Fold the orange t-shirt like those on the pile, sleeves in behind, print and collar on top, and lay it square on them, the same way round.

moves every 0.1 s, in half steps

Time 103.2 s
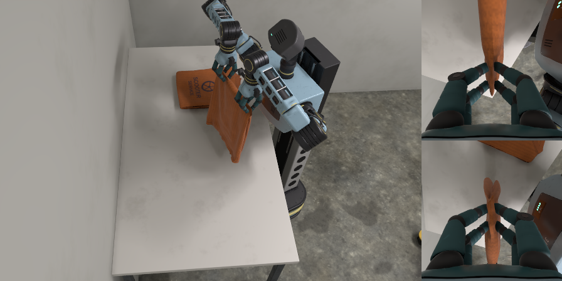C552 R519772546495600498589505545002t517489631i519508631m481509631r481491631e511741622 L540772504496600498589505545002t520508631i519490631m481490631r481510632e587746453

B471472479
B465466475
B459461471
R502500502 B455458468
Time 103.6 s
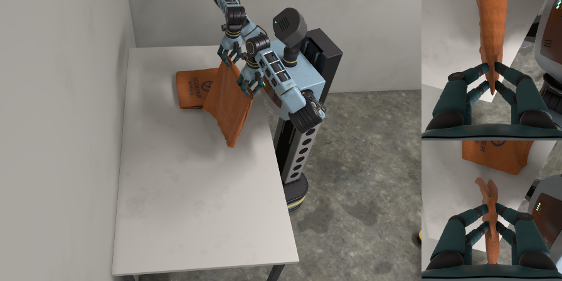C552 R525772573495600498592505538002t517489631i519508631m481509631r481491631e522741646 L544772529496600498592505538002t520508631i519490631m481490631r481509632e587746473

B451455466
B449453464
B448452463
Lt498472482 B449453464
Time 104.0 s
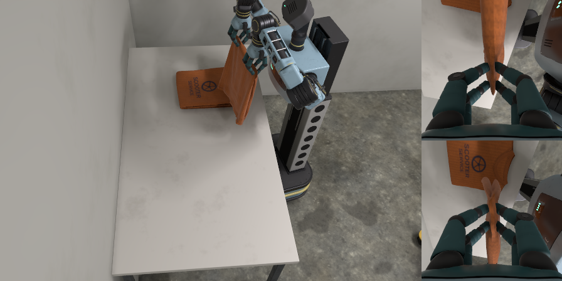C552 R538772607495600498596505528002t517489631i519508631m481509631r481491631e542741680 L551772561495600499596505528002t520508631i519490631m481490631r481509632e588746500

B451454465
B454457467
B458461470
B462465474
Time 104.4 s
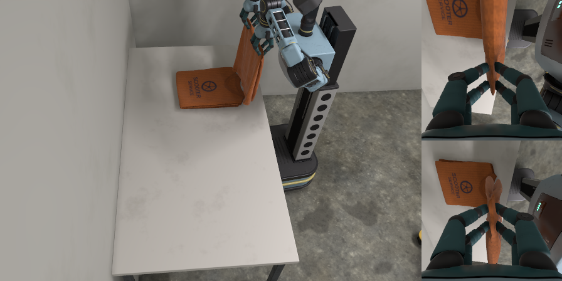C552 R552772638495600499598505519002t517489631i519508631m481509631r481491631e563742710 L561772591495600499598505519002t520508631i519490631m481490631r481509632e592746526

B469471478
B476477483
B483484488
B491491493
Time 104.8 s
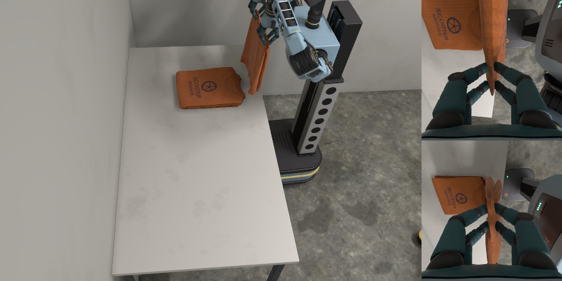C552 R562772654495600499599506514002t517489631i519508631m481509631r481491631e577741725 L569772607495600499599505514002t520508631i519490631m481490631r481509632e596746541

hold
hold
hold
hold
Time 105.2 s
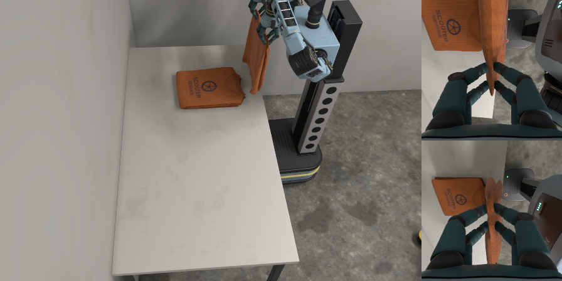C552 R562772654495600499599505513002t517489631i519508631m481509631r481491631e578742726 L568772607495600499599505513002t520508631i519490631m481491631r481509632e596746542

hold
hold
hold
hold
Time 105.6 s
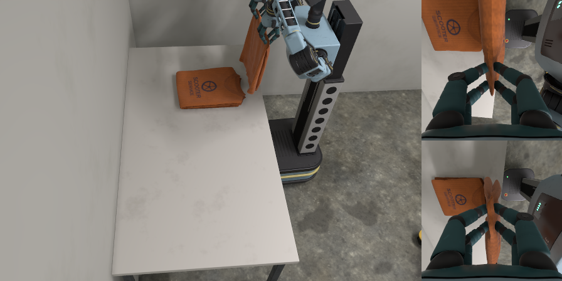C552 R563772655495600499599506513002t517489631i519508631m481509631r481491631e578741726 L569772607495600499599505513002t520508631i519490631m481491631r481509632e596746542

hold
hold
hold
hold
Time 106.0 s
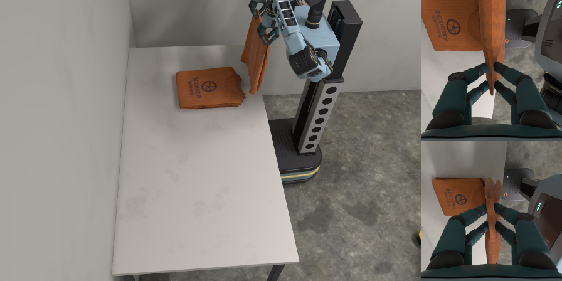C552 R562772654495600499599505513002t517489631i519508631m481509631r481491631e578741726 L569772607495600499599505513002t520508631i519490631m481491631r481509632e596746542

hold
hold
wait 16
R502502500 L504502500
R502506500 L504506500
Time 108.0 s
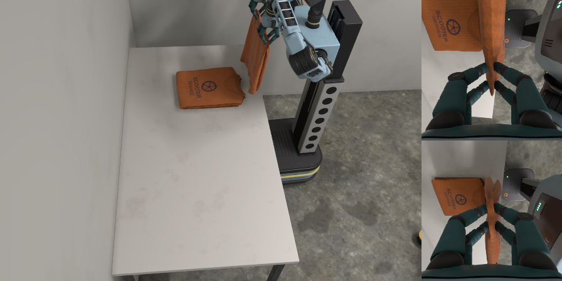C552 R562772654495600499599505513002t517489631i519508631m481509631r481491631e578742726 L569772607495600499599505513002t520508631i519490631m481491631r481509632e596746542

R502514498 L502514498
R502522498500500498500 L500522498
R500530496 L498530496
R496536496 L496536496500500498500
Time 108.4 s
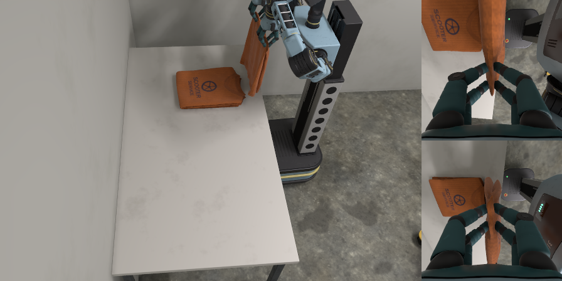C552 R562776654495600499599505513002t517489631i519508631m481509631r481491631e577742726 L568776607495600499599505513002t520508631i519490631m481490631r481509632e595748540

R492538496 L492538496
R490538495500500498500 L490538495
R486532497 L486532495500502498500
R482526497500500498500 L480526495
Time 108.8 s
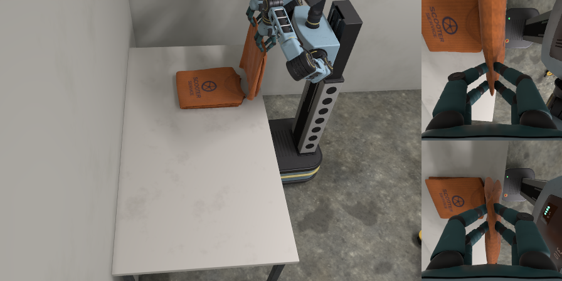C552 R560782653497600500599503514002t517489631i519508631m481509631r481491631e575744727 L566782606497600499599503513002t520508631i519490631m481491631r481509632e594751539

R472520496500502498500 L470520494500500498500
R462514496 L462516496500500498500e488508503
R454512495500500498500 L454512495e486506507
R452512495 L452512495500500498500e485506509
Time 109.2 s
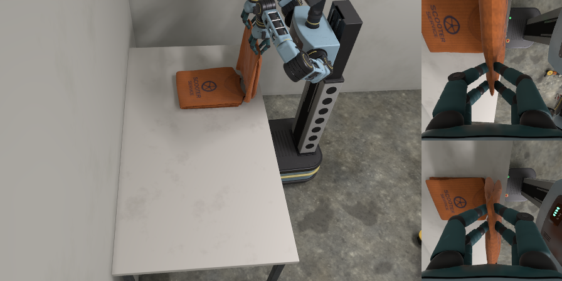C552 R553785652498600500599502513002t517489631i519508631m481509631r481491631e572746725 L559785605498600499599502513002t520508631i519490631m481491631r481509632e592752539

R452512495500500498500 L452510495
R454512493 L456512496
R456512494 L456512496500502500500
R458514494500500500500 L458514494500502498500
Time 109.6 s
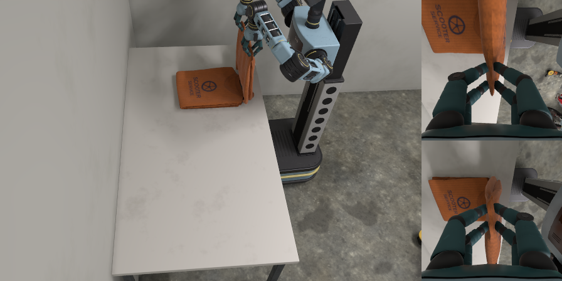C552 R545787651499600500599501513002t517489630i519508631m481509631r481491631e568748723 L551787604499600500599501513002t520508631i519490631m481491631r481509632e589754541

R458514496 L458514494
R458516496e485506485 L458516496
R458516496500502500500e487506485 L458518496
R460518496e487506485 L460518496
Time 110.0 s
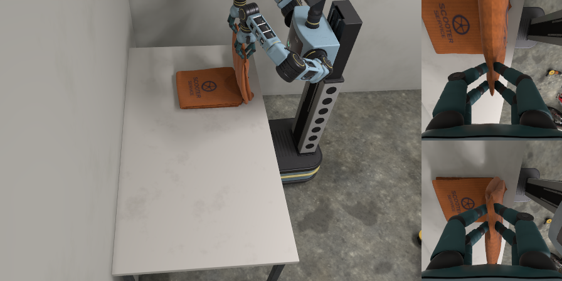C552 R538790650500600500599500513002t517490630i519508631m481509631r481491631e566749720 L544790603501600500599500513002t520508631i519490631m481491631r481509632e585756542

R462522498 L462520496
R464524498 L464522496
R464526498 L464526498
R464526498 L464528498
